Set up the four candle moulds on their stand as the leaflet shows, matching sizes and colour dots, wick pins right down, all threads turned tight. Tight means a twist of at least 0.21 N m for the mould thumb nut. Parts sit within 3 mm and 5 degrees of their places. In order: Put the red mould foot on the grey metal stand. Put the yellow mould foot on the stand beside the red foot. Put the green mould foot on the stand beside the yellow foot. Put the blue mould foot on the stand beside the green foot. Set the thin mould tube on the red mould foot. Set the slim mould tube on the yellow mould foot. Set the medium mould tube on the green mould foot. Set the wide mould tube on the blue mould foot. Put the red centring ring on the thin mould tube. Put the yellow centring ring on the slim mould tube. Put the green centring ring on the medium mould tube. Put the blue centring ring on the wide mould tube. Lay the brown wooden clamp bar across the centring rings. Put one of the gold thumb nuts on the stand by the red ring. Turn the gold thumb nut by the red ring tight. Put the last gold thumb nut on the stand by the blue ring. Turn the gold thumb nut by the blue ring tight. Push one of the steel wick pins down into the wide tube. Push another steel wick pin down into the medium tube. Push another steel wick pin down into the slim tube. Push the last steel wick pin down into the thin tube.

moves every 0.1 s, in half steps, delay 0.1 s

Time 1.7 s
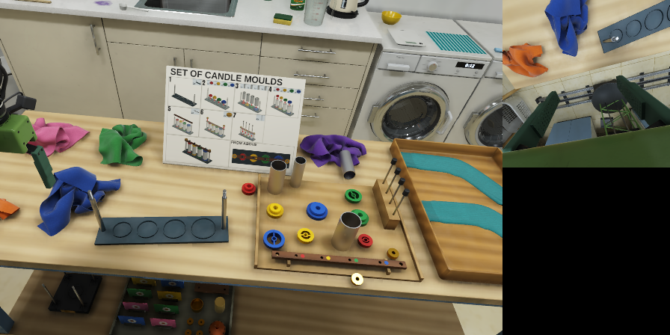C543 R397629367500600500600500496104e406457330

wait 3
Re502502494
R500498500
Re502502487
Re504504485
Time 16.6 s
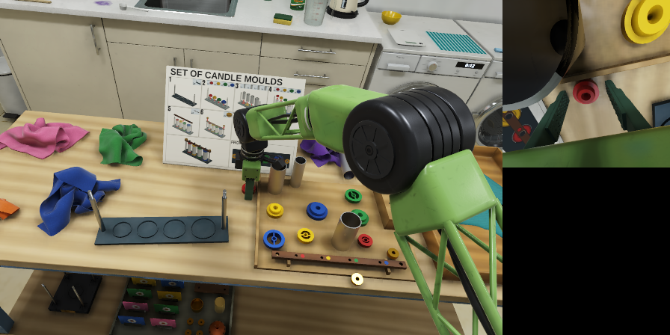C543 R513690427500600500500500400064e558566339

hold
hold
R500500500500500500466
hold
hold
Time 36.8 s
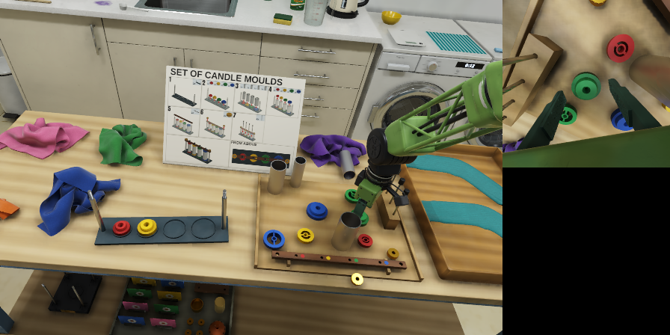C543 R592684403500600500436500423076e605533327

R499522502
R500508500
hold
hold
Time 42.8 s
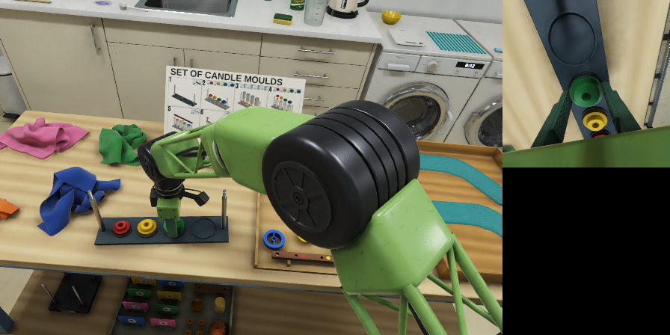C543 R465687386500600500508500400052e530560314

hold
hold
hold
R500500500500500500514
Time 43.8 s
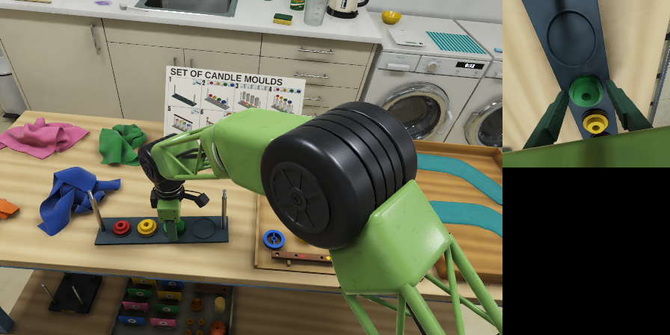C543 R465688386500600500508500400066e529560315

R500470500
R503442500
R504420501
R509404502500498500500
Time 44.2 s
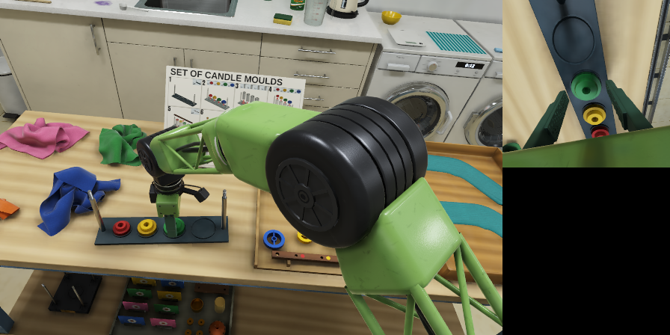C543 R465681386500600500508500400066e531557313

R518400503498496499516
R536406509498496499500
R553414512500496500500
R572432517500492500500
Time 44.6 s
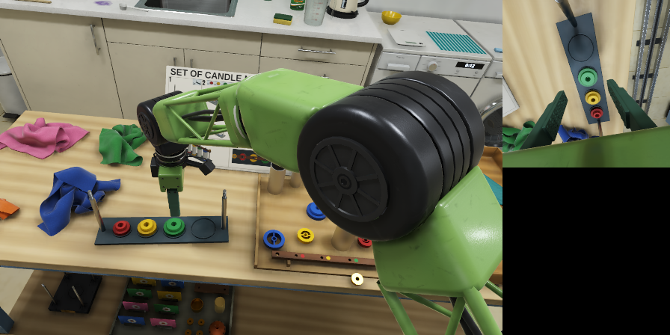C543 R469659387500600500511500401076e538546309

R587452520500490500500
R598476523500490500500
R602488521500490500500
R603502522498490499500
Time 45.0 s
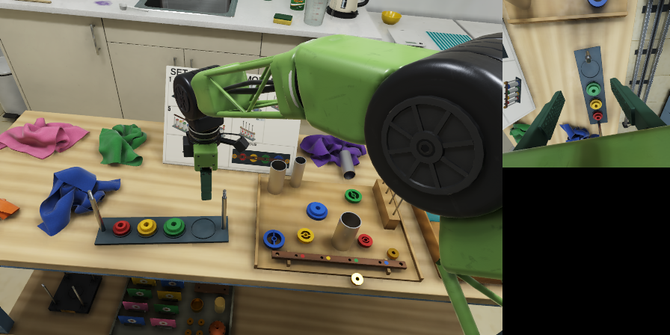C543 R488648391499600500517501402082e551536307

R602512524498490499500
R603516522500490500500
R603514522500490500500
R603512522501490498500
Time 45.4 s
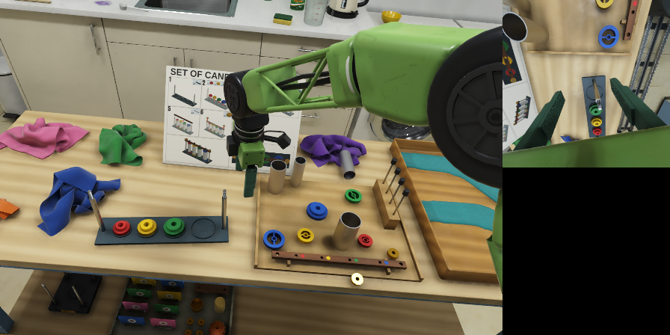C543 R511650396499600500525500403082e564531310

R602516524501490498500
R602514521498490499500
R602514524498490499500
R600520523500490500500
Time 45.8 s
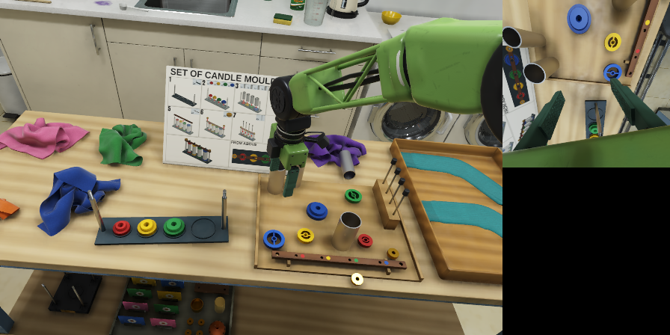C543 R534653401500600500533500406082e576528313

R597530520500490500500
R586548519501490498500
R571568516501492498500
R547580510
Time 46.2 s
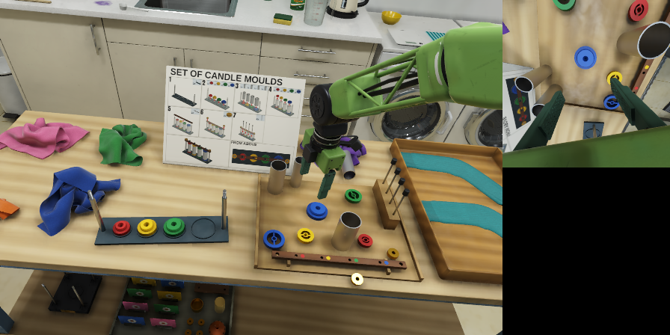C543 R556660406500600500540500408082e587529318

R528580506500498500500
R510560503
R504538501
R500516500
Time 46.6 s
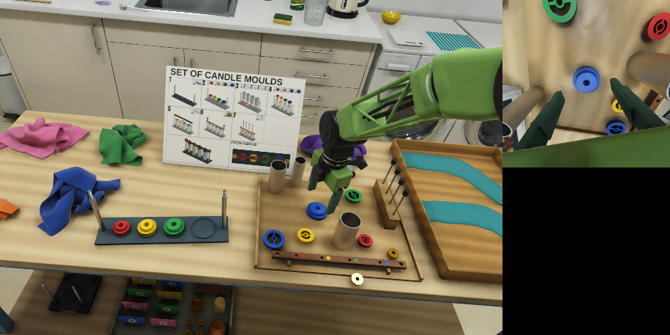C543 R563677408499600500542500409082e589536326

hold
hold
R498508499
R498518499
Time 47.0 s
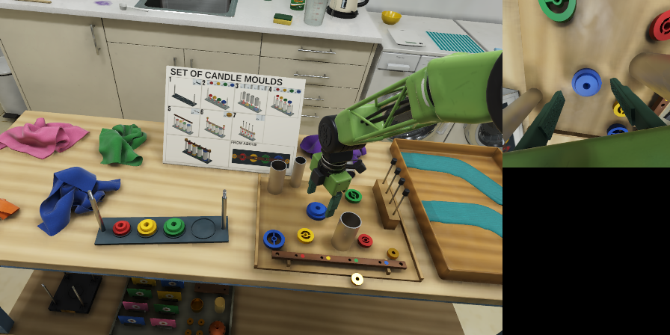C543 R563679408500600500542500409082e588537327

R500532500
R500538500
R500532500
R498520499
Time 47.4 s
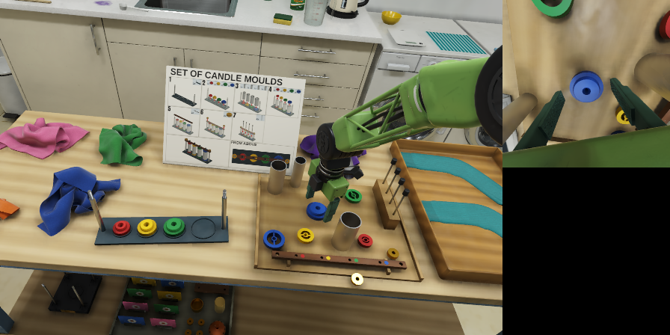C543 R563685407500600500542500409082e587540330

R500510500
hold
hold
hold
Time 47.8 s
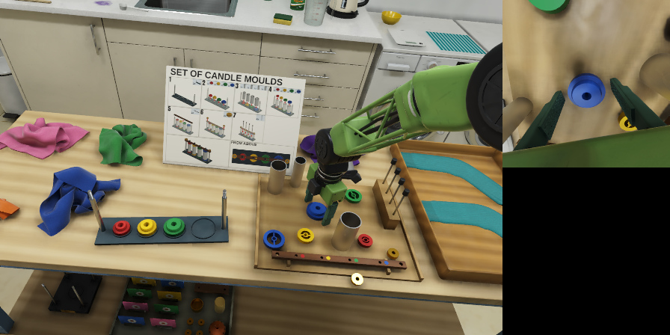C543 R563688407500600500542500409082e587541331

R500502500500500500466
hold
hold
hold
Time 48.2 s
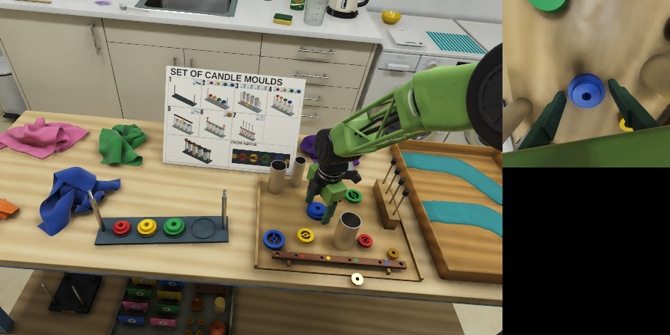C543 R563688407500600500542500409068e587541331

hold
hold
hold
hold
R500488500
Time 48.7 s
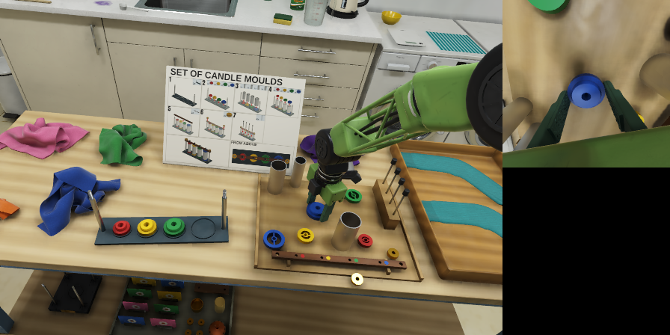C543 R563688407500600500542500409059e587541331

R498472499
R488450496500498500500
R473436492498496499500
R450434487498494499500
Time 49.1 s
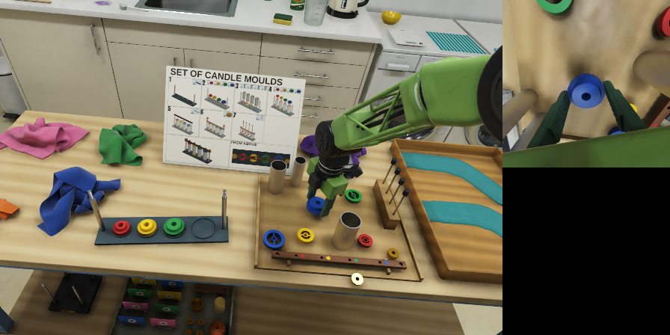C543 R561680407500600500543500410059e587538328

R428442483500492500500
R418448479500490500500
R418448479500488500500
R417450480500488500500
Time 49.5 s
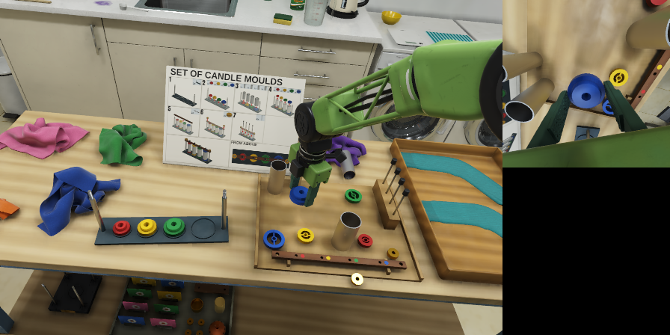C543 R545667403500600500549500413059e581533320

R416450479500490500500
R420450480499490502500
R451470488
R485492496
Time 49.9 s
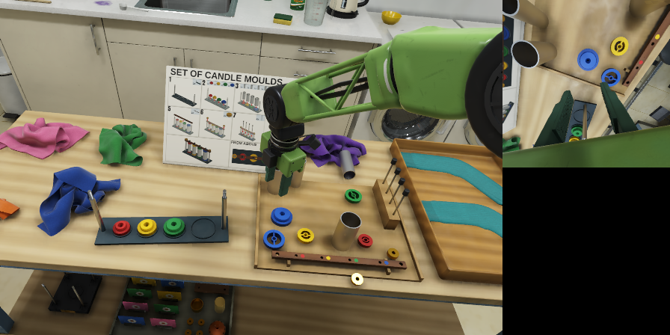C543 R527656399500600500556500417048e572530313

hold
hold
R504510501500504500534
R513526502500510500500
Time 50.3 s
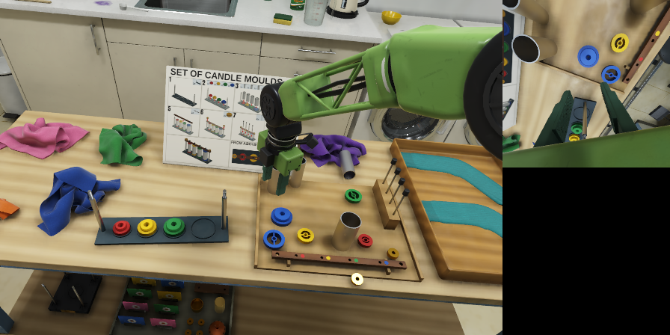C543 R527656399500600499556500417048e572530313

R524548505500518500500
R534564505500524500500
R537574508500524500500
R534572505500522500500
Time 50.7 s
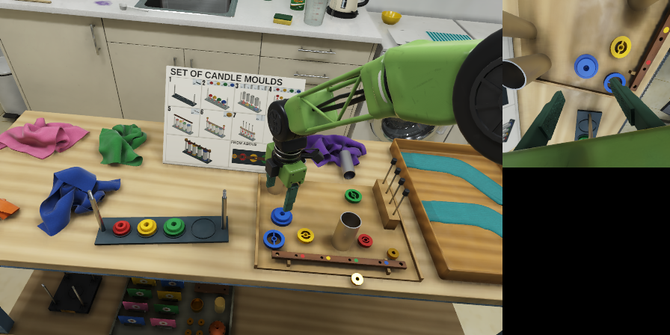C543 R533668400500600499543499410082e573533317

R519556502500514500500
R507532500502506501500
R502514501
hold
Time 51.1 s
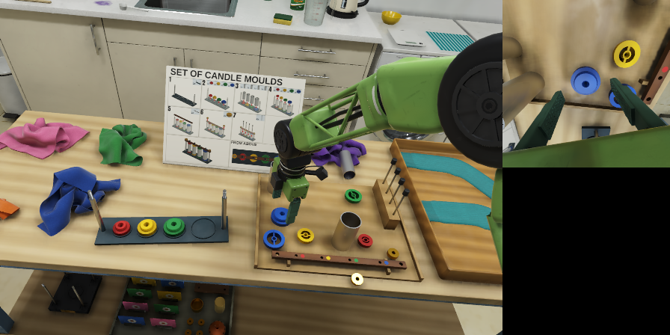C543 R537679400499600500534500406082e573538322

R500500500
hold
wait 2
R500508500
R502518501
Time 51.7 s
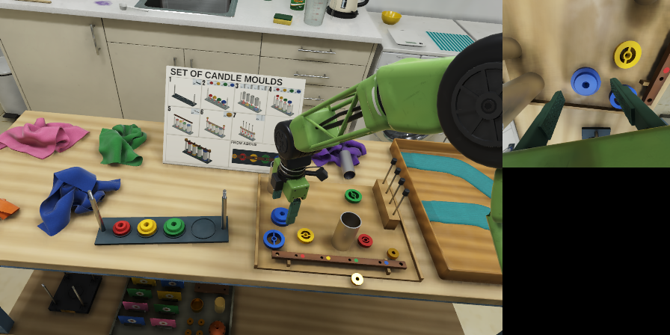C543 R537679400499600500534500406082e573538322

R502530501
R500538500
R500534500
R500522500
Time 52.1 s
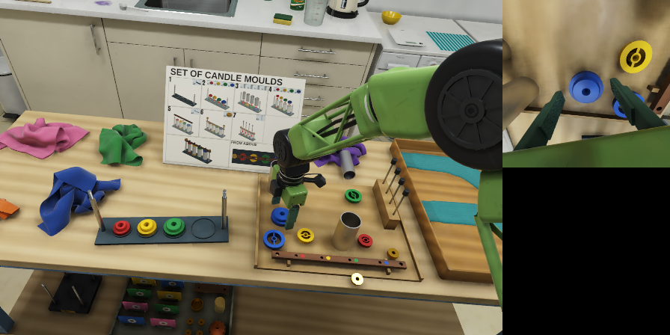C543 R537686400499600500534500406082e572541325

R501510498
hold
hold
hold
hold
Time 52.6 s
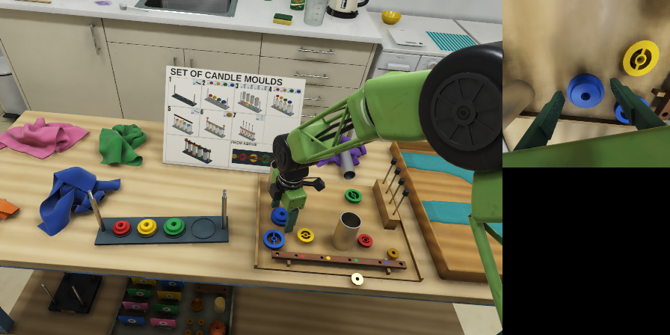C543 R537688400499600500534500406082e571543326

hold
R500498503
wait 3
R500500500498500499466
hold
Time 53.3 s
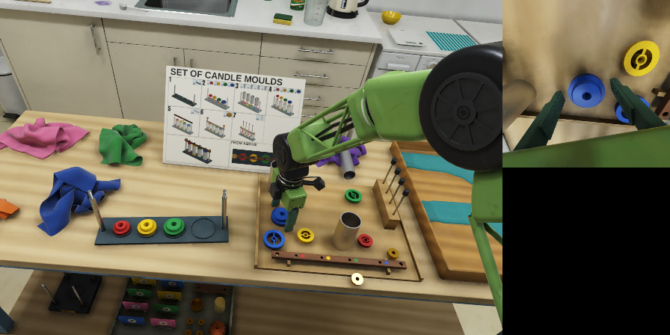C543 R537688401499600500534500406082e571543326

hold
hold
hold
hold
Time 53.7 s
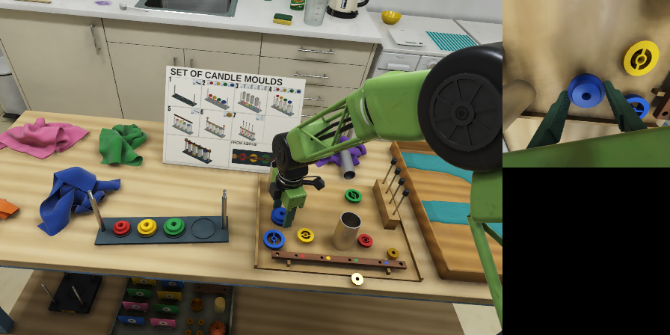C543 R537688401500600499534499406059e571543326

hold
hold
R500488500
R498472499
R496446499
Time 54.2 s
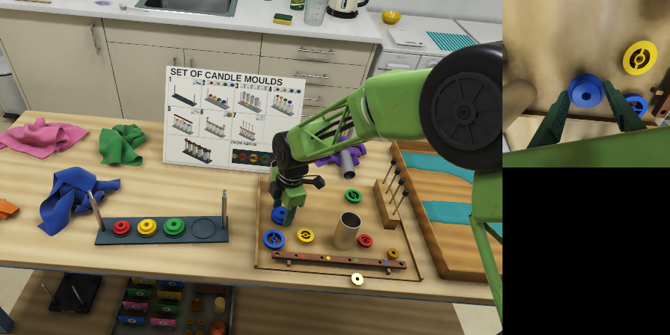C543 R537686401500600499534499406059e571542326

R490426497501498498500
R478414493501494498500
R464410491500492500500
R448416489499488502500
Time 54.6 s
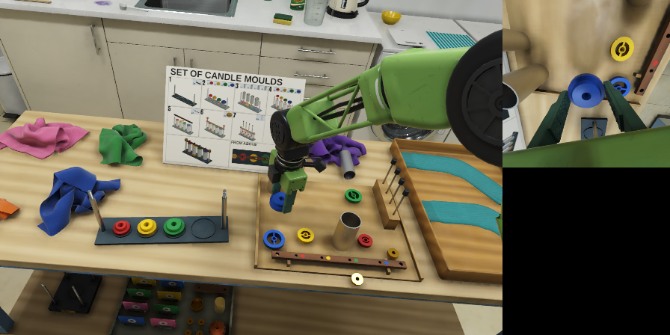C543 R533669399500600500537500407059e573535319

R436424485500484500500
R426434482500482500500
R420440480500482500500
R417446480500482500500
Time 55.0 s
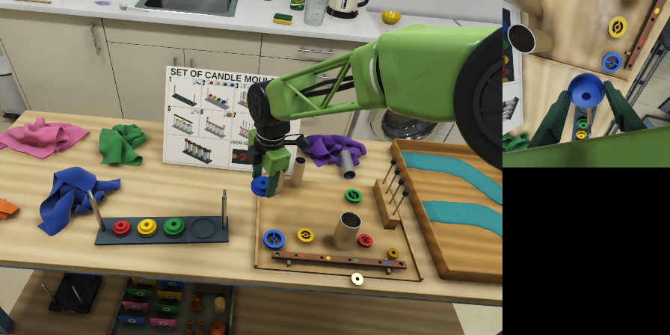C543 R518652396500600500548500413059e568530311

R414452481500480500500
R411462478499478502500
R408478479499478502500
R414514481500480500500
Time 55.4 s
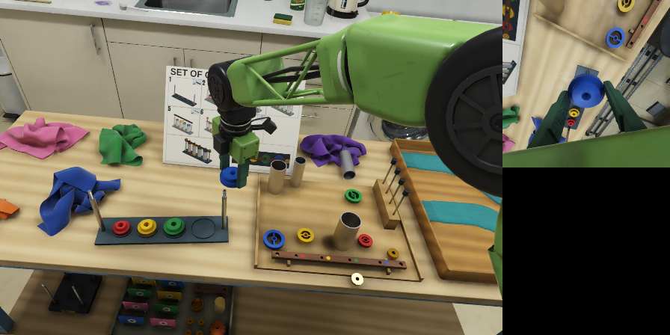C543 R499643391500600500562500421059e560530306

R426548482500484500500
R450576487500488500500
R472594494
R488600499500498503500
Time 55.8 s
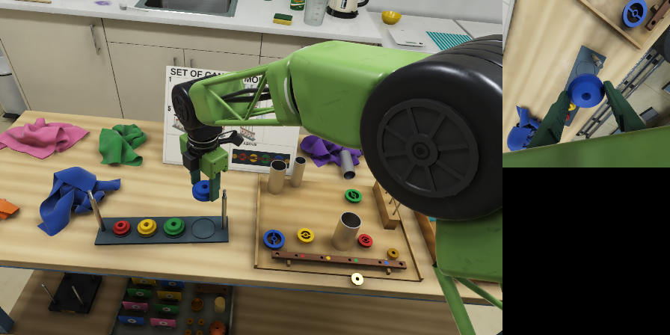C543 R485655388501600500570499429059e549537307

R496600499
R501592498500498500500
R500582500
R500558500
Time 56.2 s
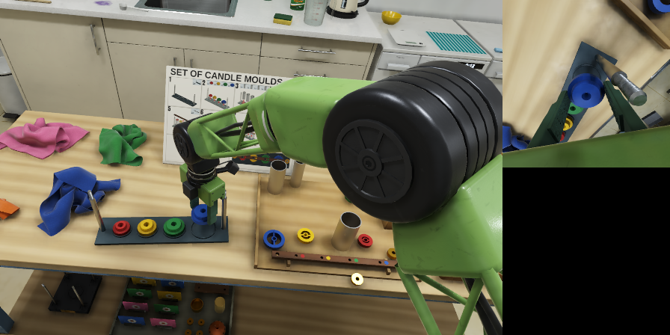C543 R484677388500600499571500430059e543546313

R500534500
R501514498
R500504500
hold
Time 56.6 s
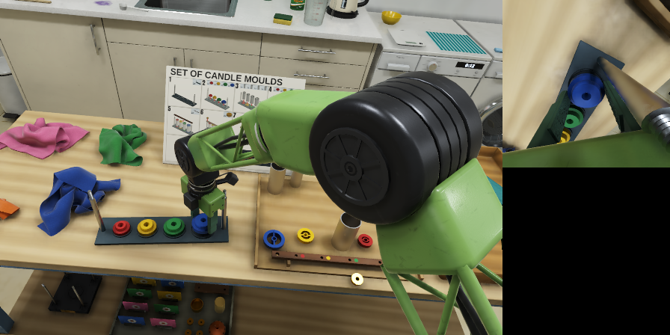C543 R484684388500600500571500430059e541551316

hold
R500500500
R500504500
R500508500
R500508500
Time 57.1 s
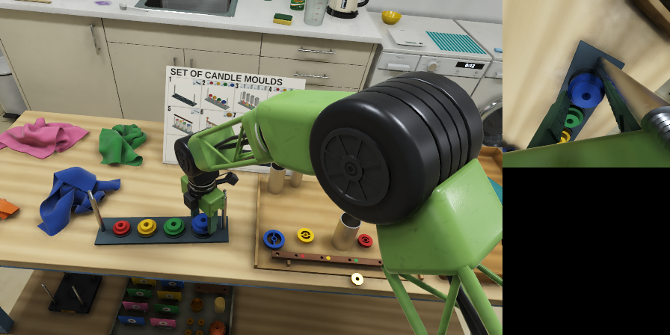C543 R484684388500600500571500430059e541551316

R500508500
R500508500
R500510500
R501508498
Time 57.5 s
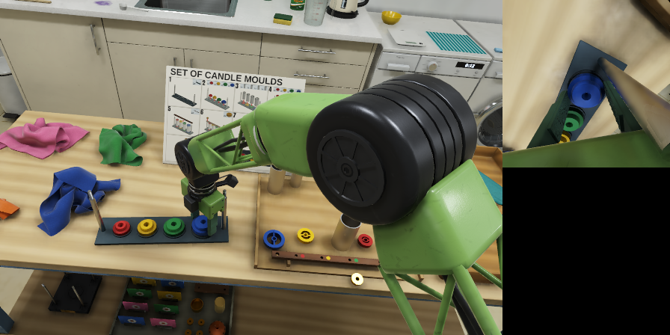C543 R484686388500600500571500430059e541552316

R500508500
hold
R500502500
hold
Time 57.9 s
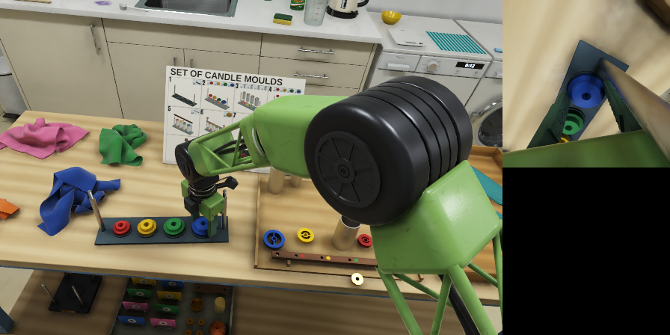C543 R484687388500600500571500430059e540553317

hold
R498502499500500500513
hold
hold
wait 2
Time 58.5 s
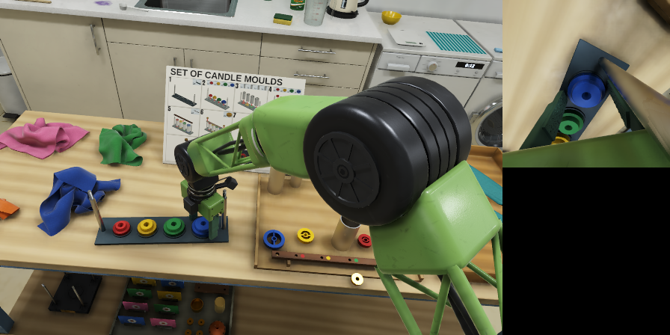C543 R484687388500600500571500430072e540553317

hold
R502488501
R502472501
R500446500
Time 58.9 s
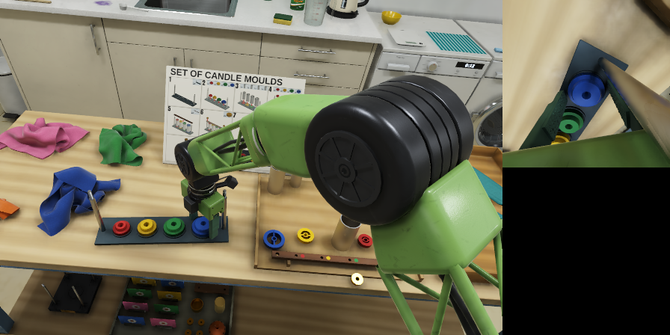C543 R484686388500600500571500430072e540552316

R498426499
R500410500
R502404501
R503402502500502500500
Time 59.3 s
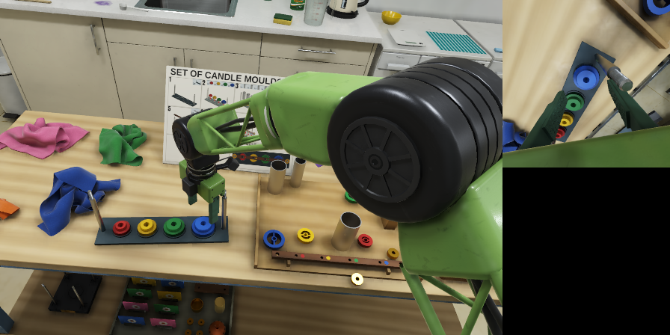C543 R484668388500600500571500430072e544545312

R508404506500502500484
R527416520500504500500
R548430536500508500500
R567460548500510500500
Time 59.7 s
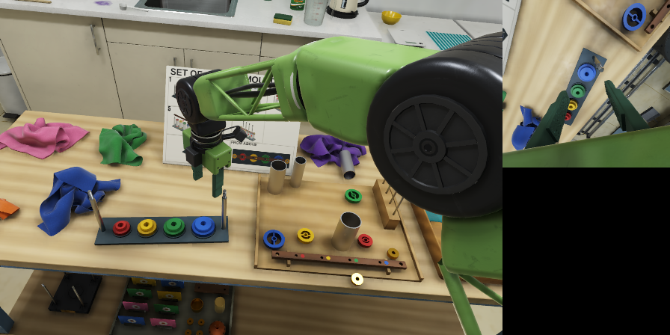C543 R488648391500600500569500428057e550537307

R575488556500512500500
R580502560500512500500
R581508558500512500500
R581510556500512500500
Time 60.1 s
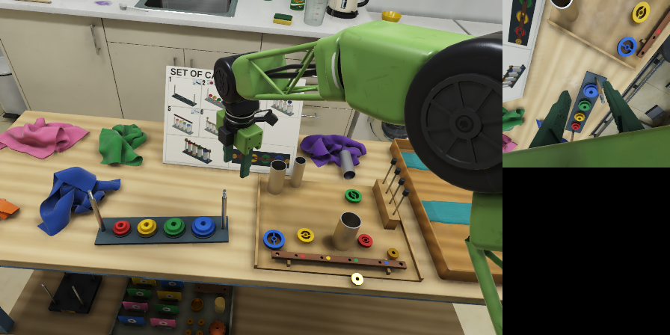C543 R505645403500600500562500422056e560535312

R581512558500512500500
R581512558501512498500
R581512558501512498500
R578510559500512500500
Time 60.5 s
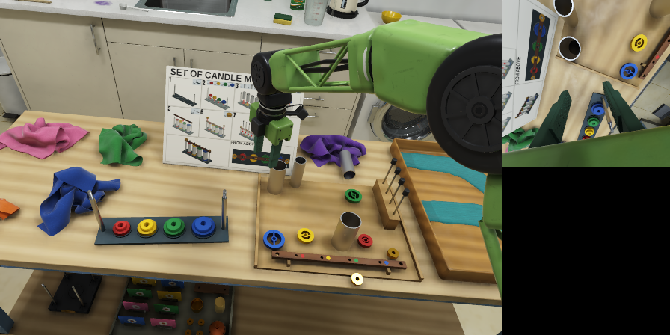C543 R524648416500600500555500416056e569538320

R581510558500512500500
R581510558500514500500
R578514556500512500500
R562534544501508498500
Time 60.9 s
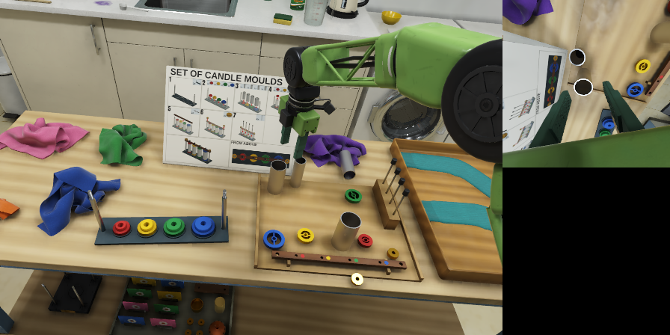C543 R542650429499600500546500411056e579542329

R542548531501506498500
R521544516
R506532505500502500500
R498512499
